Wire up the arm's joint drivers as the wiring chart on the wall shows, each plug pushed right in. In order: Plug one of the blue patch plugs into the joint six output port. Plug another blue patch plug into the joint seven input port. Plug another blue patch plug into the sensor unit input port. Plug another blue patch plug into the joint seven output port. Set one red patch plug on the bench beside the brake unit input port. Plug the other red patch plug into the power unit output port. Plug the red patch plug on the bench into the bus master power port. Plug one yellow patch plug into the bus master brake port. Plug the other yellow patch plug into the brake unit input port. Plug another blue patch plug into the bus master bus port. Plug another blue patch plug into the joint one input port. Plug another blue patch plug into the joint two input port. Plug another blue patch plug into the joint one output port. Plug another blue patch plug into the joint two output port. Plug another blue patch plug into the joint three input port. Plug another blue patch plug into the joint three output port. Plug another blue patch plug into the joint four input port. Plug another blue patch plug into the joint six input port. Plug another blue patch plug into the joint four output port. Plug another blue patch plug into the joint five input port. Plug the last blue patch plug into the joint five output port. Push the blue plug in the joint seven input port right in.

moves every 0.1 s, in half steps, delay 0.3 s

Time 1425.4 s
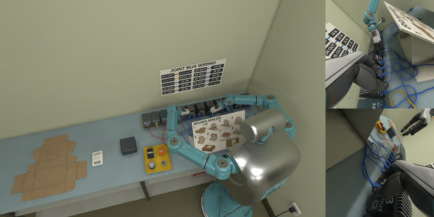C551 R595856516496598521402500479003t517534624i516560625m506545563e684790489 L532829487502600502419503441015t515474624i515432626m506456574e508780403

hold
hold
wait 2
Rt500515495
hold
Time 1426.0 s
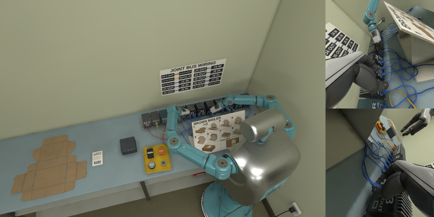C551 R595856516496598521402500479003t517534624i516560625m506545563e684790489 L532829487502600502419503441015t515474624i515432626m506456574e508780403

hold
hold
hold
hold
hold
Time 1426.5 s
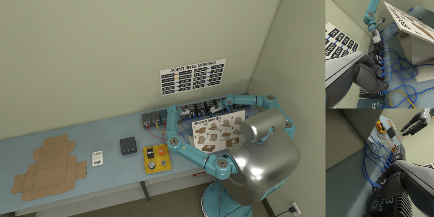C551 R595856516496598521402500479003t515534624i516560625m506545563e684790489 L532829487502600502419503441015t515474624i515432626m506456574e508780403

hold
hold
Rt503516495
hold
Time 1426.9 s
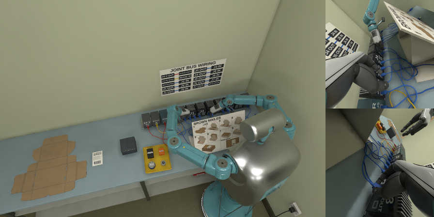C551 R595856516496598521402500479003t515534624i516560625m506545563e684790489 L532829487502600502419503441015t515474624i515432626m506456574e508780403

hold
hold
R503500500
R510500500502500501500
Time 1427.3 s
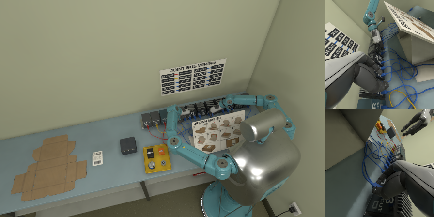C551 R595856516496598521402500479003t515534624i516560625m506545563e684790489 L532829487502600502419503441015t515474624i515432626m506456574e508780403

R520500499506500502500
R534502500509500501500
R543506501512500501500
R539518501510500503500
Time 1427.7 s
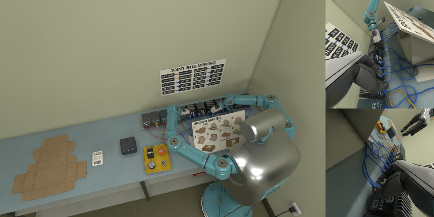C551 R596855516495597522402500479003t516534624i516560625m506545563e685790489 L532829487502600502419503441015t515474624i515432626m506456574e508780403

R526532498506500502500
R513542499
R504548501e492516497
R500542500e488514499
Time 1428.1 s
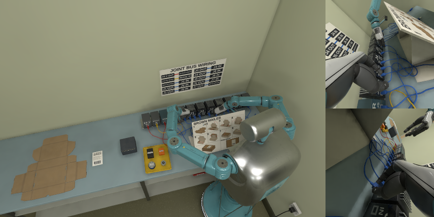C551 R604858517494595530402500480003t516534624i516560625m506545563e693790487 L532829487502600502419503441015t515474624i515432626m506456574e508780403

R498532499
R500522500
R500512500502500501500
hold
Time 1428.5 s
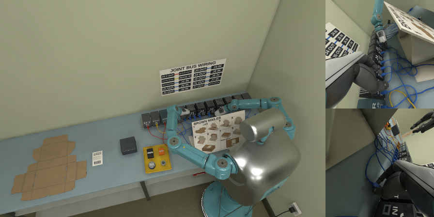C551 R605867517494595530402500480003t516534624i516560625m506545563e693793487 L532829487502600502419503441015t515474624i515432626m506456574e508780403

hold
R500506500501500498500t503513495i502487495
R500508500t502510497i501491497
Rt502507498i500494498
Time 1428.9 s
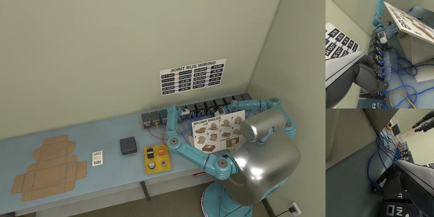C551 R605869517493595531402499480003t516534624i516559625m506545563e692795486 L532829487502600502419503441015t515474624i515432626m506456574e508780403

Rt502505499i500496499
Rt501504499i500497499m500499501
Rt501503499i500498499m500499502
Rt499502499i500498499m500499503
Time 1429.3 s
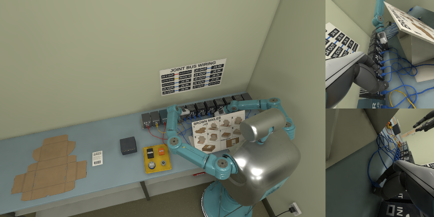C551 R605869517494595531402500480004t516533624i516560625m506545563e692795486 L532829487502600502419503441015t515474624i515432626m506456574e508780403

Ri500499500m500499503
Rt499503499i500497499m500500504
Rt500509498i501491498
R500498500t501514496i503485495m500501500
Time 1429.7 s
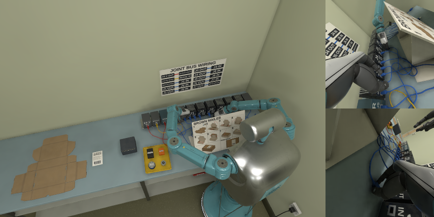C551 R605870517494595531402500480005t517533624i516561625m506544565e692795486 L532829487502600502419503441015t515474624i515432626m506456574e508780403

R500498500498500499500t501516495i503483494m500500497
Rt501516495i503483494m500500497
R499492502m500500497
R500484500m500501498
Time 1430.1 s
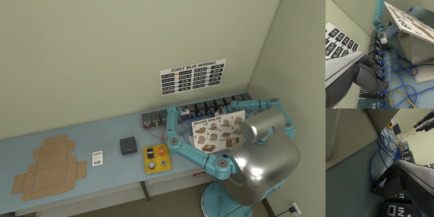C551 R605870517494595531402500480003t517534624i516560625m506544567e692795486 L532829487502600502419503441015t515474624i515432626m506456574e508780403

R500472500t500516494m500501498
R500460500
R500454500
R497456500
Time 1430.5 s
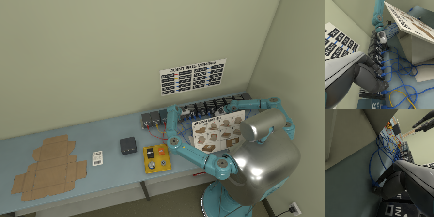C551 R605868517494595530402501480003t517534624i516560625m507545564e692794486 L532829487502600502419503441015t515474624i515432626m506456574e508780403

R486464500496500499500
R476474500493500500500
R464486502491498499500
R461496499490498497500
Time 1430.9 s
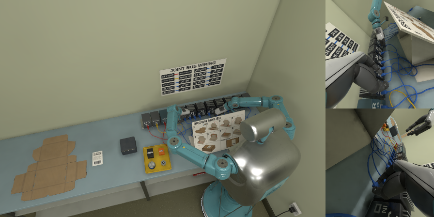C551 R604858517494595530402501480003t516534624i516560625m507545563e694790487 L532829487502600502419503441015t515474624i515432626m506456574e508780403

R467498499490500497500
R476498500
R488500499497500500500
hold
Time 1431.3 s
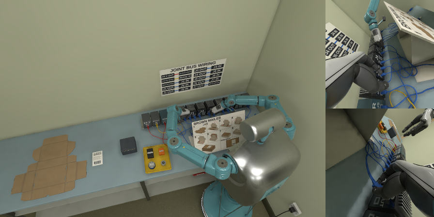C551 R597856516495597523402500479003t516534624i516560625m507545563e687790489 L532829487502600502419503441015t515474624i515432626m506456574e508780403

hold
hold
R500500500
hold
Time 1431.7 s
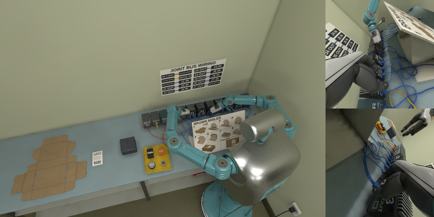C551 R595856516495598521402500479003t516534624i516560625m507545563e684790489 L532829487502600502419503441015t515474624i515432626m506456574e508780403

hold
R508508503502500501500e506496499
R517516507502498504500
R526522511503498507500
R530526514504498508500
R521520512504498505500
R511512508502498504500
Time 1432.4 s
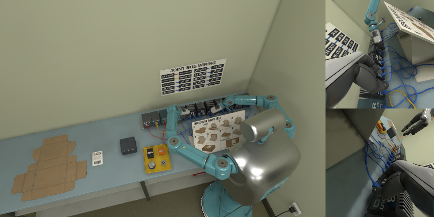C551 R596857517494597522402499479003t516534624i516560625m507545563e685790489 L532829487502600502419503441015t515474624i515432626m506456574e508780403

R502504504
hold
hold
R500500500
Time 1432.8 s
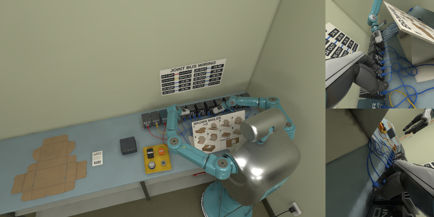C551 R600861519490597524403495477003t516534624i516560625m507545563e689794487 L532829487502600502419503441015t515474624i515432626m506456574e508780403

hold
hold
hold
hold
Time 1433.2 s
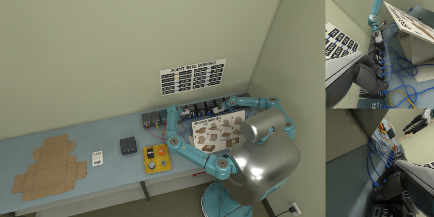C551 R600862520489596524403495477003t516534624i516560625m507545563e689794487 L532829487502600502419503441015t515474624i515432626m506456574e508780403

hold
R502498501502500501500
R500498503
R499498504503502500500
R498500506
R500500507
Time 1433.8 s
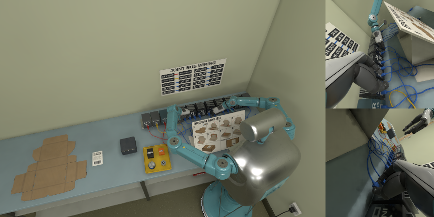C551 R601861520489596525403495477003t516535624i516560625m507545563e690794487 L532829487502600502419503441015t515474624i515432626m506456574e508780403

R501502508
R500502510
R500502510
R503500510
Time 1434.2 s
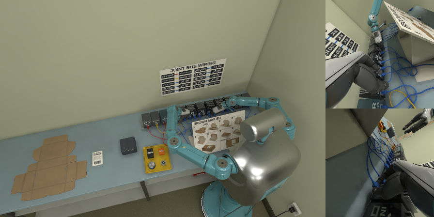C551 R600861521489596526403495478003t515535624i516560625m507545563e689794487 L532829487502600502419503441015t515474624i515432626m506456574e508780403

R503500510502502501500
hold
hold
R503502510
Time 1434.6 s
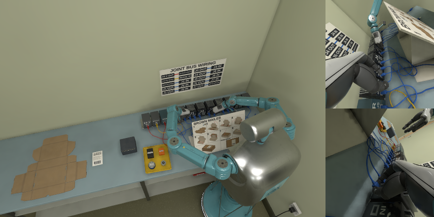C551 R600861522489596525403495477003t516535624i516560625m507545563e688794487 L532829487502600502419503441015t515474624i515432626m506456574e508780403

Rt502515495i502482493
R502504511
hold
R503502510
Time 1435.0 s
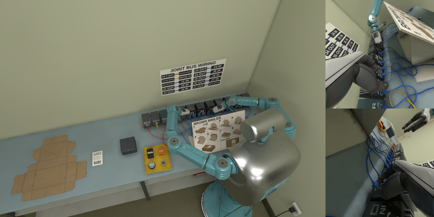C551 R600862523489596526403495478003t516535623i516560625m507545563e689794487 L532829487502600502419503441015t515474624i515432626m506456574e508780403

hold
hold
Rt502520493i504479491
Rt504532485i507467482m500500501
R502502511t505537480i509462477
